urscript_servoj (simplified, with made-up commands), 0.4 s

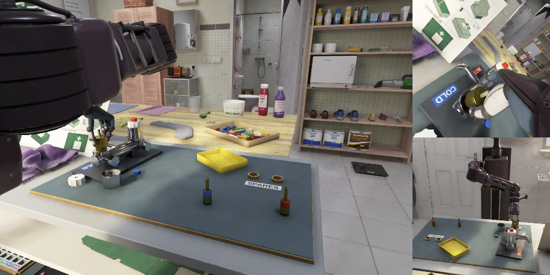R joints 97 -1 -108 89 59 -74 99, 514 132 918, 0 0 -100, 100 0 0, 37, tips 13 14 105, 20 64 106, 5 64 106, -8 34 56, -18 33 50. Torso joints 635. Base. Camera -114 -383 1155, 92 26 -30, 27 -96 -1
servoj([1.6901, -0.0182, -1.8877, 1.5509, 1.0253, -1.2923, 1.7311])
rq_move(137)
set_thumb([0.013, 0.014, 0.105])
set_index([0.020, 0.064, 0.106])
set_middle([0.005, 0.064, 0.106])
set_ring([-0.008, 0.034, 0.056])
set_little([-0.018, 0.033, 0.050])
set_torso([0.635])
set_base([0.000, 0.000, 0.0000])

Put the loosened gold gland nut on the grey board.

servoj([1.6886, 0.1181, -1.8965, 1.6099, 1.0448, -0.9362, 1.2212])
rq_move(193)
set_thumb([0.014, 0.032, 0.101])
set_index([0.019, 0.054, 0.104])
set_middle([0.005, 0.053, 0.103])
set_ring([-0.008, 0.034, 0.054])
set_little([-0.018, 0.033, 0.048])
